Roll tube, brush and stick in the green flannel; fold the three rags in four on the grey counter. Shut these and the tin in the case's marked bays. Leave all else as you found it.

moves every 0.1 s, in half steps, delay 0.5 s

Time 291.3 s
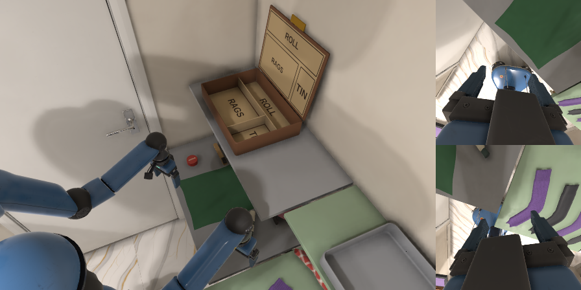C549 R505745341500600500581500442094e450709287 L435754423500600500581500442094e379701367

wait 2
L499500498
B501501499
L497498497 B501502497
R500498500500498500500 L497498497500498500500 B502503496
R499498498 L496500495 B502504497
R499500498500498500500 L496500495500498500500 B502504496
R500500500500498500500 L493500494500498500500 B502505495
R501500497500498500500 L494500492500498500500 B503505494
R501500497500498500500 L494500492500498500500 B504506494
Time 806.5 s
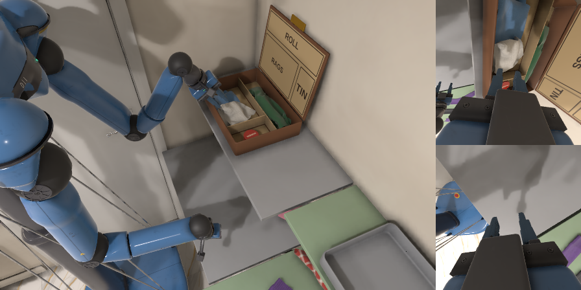C549 R481777372511595530599489497044e400704331 L494679454553582521577443530026e414693439

L477500487
L488500493501500498500
hold
hold
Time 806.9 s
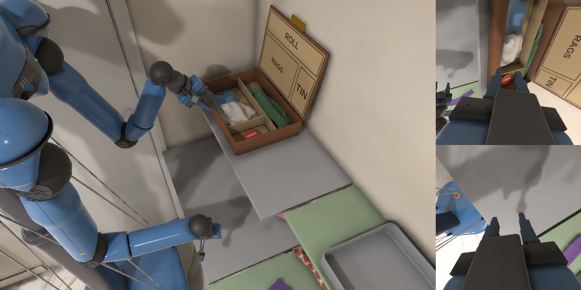C549 R481777372511595530599489497044e400704331 L486676448562575525570433527030e405697434

hold
L493508491506506502503
L484520481510514506505
L477530472515522510500
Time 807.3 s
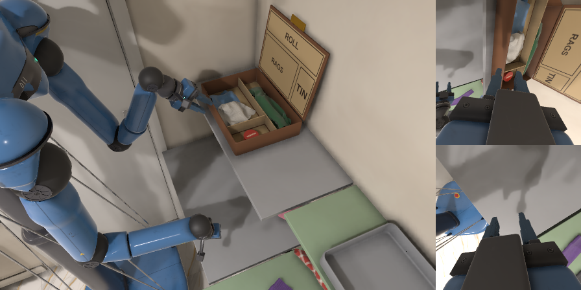C549 R481777372511595530599489497044e400704331 L482676445565572526567430526030e399700433

L472536468519526512507
L469540469520528514500
L472540472522528515503
L478540479522528515500
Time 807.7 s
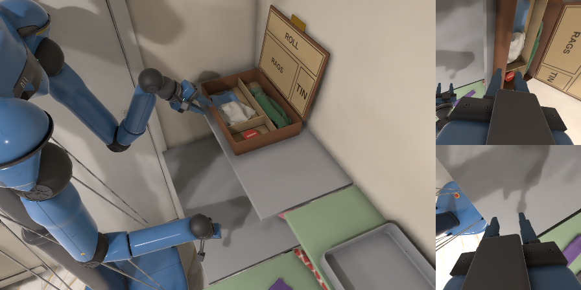C549 R481777373511595530599489497044e400704331 L481677444565572525569431522030e398700432

L481540484520528514500
L484540492518528514500
L487540495516530515500
L487540499516530515500
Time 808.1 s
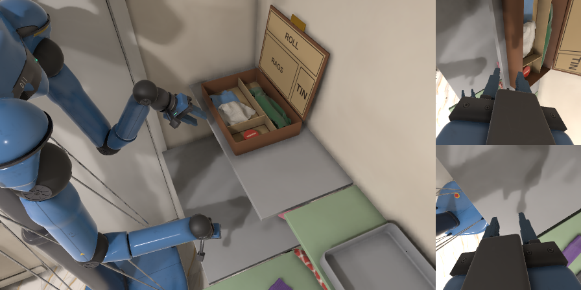C549 R481777372511595530599489497044e400704331 L475686437562575524577436498040e389703431

L489538502516530515503
L488538504516530515500
L490538505516530515500
L489540506516530515500
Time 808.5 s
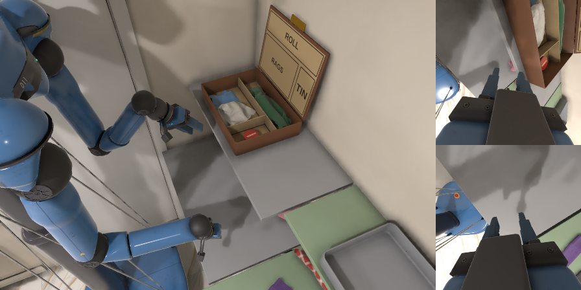C549 R481777372511595530599489497044e400704331 L471694434559578522580447471040e380704432

L489540506516532515500
L488540508517532517500
L488538508518530515500
L486540509516530515500
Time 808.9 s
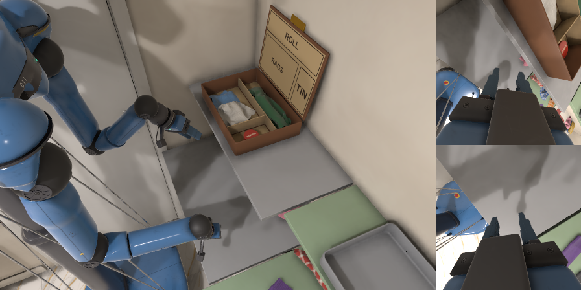C549 R481777373511595530599489497044e400704331 L468703435555582519576461447041e375705433

L486540509516530515503
L486540508514530514500
L484540507512532513500
L482542508512534513500
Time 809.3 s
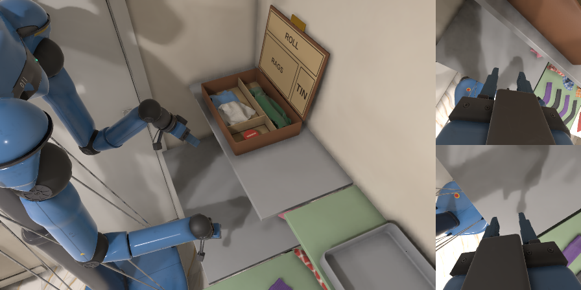C549 R481777372511595530599489497044e400704331 L466712436549586517564478426043e371705434

L484542509511534511500
L481542510511534511500
L481542510511534511500
L481542510511534511500
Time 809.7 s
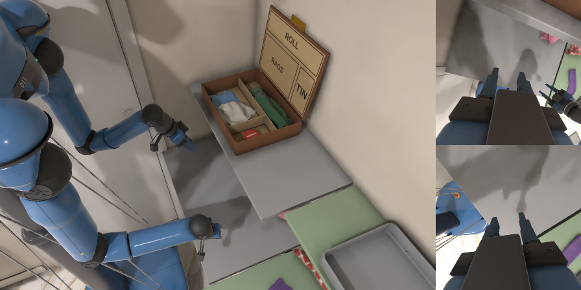C549 R481777372511595530599489497044e400704331 L463721438543589516546493411043e367705434

L479542511512534513500
L481542510512534513500
L481544510511534511500
L481546510511532511500
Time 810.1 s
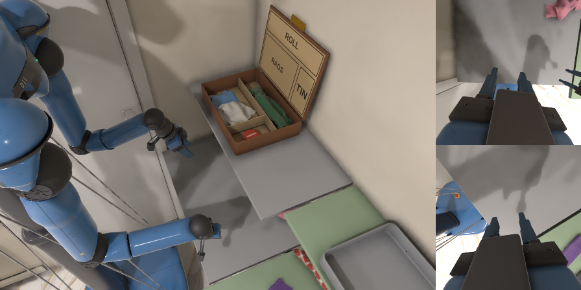C549 R481777372511595530599489497044e400704331 L459731440539591513521505402046e362705435

L484546507511534511500
L487546506509534510500
L488546504507536509500
L488548504506536507500
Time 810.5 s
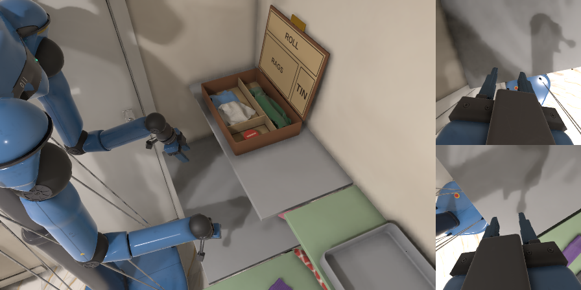C549 R481777372511595530599489497044e400704331 L455740443534594511494514401046e358704434

L490548503504536506500
L490550503502536505500
L490550503502538505500
L491552501504538506500
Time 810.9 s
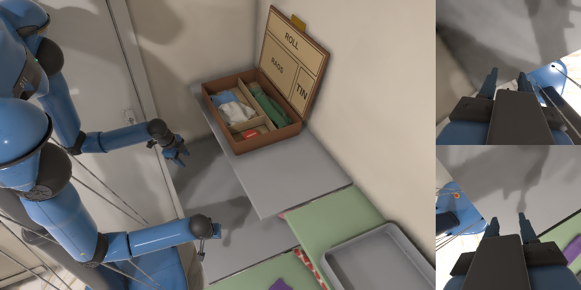C549 R481777372511595530599489497044e400704331 L452751444529595510468520407046e355704434

L493550502505536504500
L494546500503532503500
L496540500503528503500
L496532500503522503500
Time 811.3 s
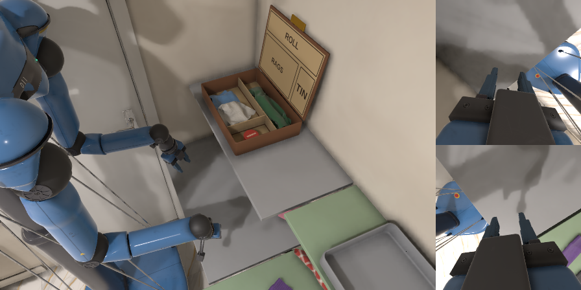C549 R481777372511595530599489497044e400704331 L449762445527596505442520421046e354704433

L496522500501514503500
L498510499499508502500
hold
L500500500
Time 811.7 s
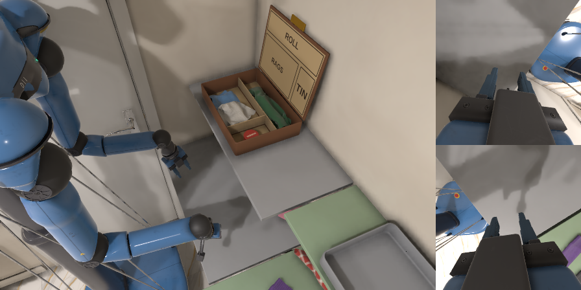C549 R481777372511595530599489497044e400704331 L448773445524597501423520440046e355704432

hold
hold
L500498500
Re500506500 Le498506499
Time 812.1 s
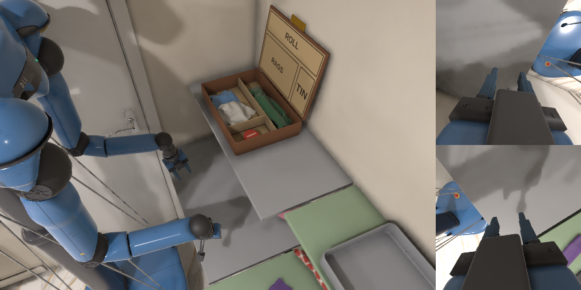C549 R481777373511595530599489497044e400704331 L447777445522597499417519448046e357704432

Re498512499 Le496512499
Re496518499 Le496518500
R500498500e496520499 Le496520500
Re496524499 L500498500e496524500
Re496528499 Le496528500
R500498500e496532499 Le496532500
